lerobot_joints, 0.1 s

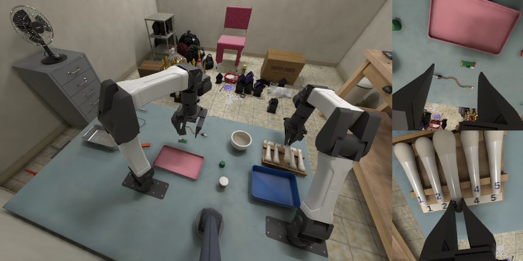R joints 3 41 65 84 89 5, 422 -276 62, -16 1 -99, 4 100 0, 14. L joints 26 4 94 84 90 27, 269 175 154, -2 0 -100, -2 100 1, 75. Camera -87 23 641, 61 19 -77, 30 -95 0
{"right_j1.pos": 2.8, "right_j2.pos": 41.0, "right_j3.pos": 64.7, "right_j4.pos": 83.6, "right_j5.pos": 89.0, "right_j6.pos": 4.7, "right_grip.pos": 19, "left_j1.pos": 26.1, "left_j2.pos": 3.5, "left_j3.pos": 93.6, "left_j4.pos": 84.0, "left_j5.pos": 89.7, "left_j6.pos": 27.1, "left_grip.pos": 100}

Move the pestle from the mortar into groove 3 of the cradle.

{"right_j1.pos": 2.8, "right_j2.pos": 41.6, "right_j3.pos": 66.1, "right_j4.pos": 82.8, "right_j5.pos": 89.0, "right_j6.pos": 4.7, "right_grip.pos": 6, "left_j1.pos": 26.1, "left_j2.pos": 3.5, "left_j3.pos": 93.6, "left_j4.pos": 84.0, "left_j5.pos": 89.7, "left_j6.pos": 27.1, "left_grip.pos": 100}
